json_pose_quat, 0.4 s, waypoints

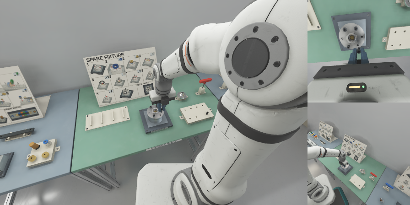R 398 110 979, 0 0 -100, 29 -96 0, 11. Camera 0 150 1489, 65 0 -76, 0 -100 0
{"arm": {"position": [0.398, 0.110, 0.979], "rotation": [0.001, 0.989, 0.147, -0.003], "gripper": 0.011}}

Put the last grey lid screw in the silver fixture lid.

{"arm": {"position": [0.397, 0.113, 0.963], "rotation": [0.000, 0.989, 0.147, -0.003], "gripper": 0.006}}
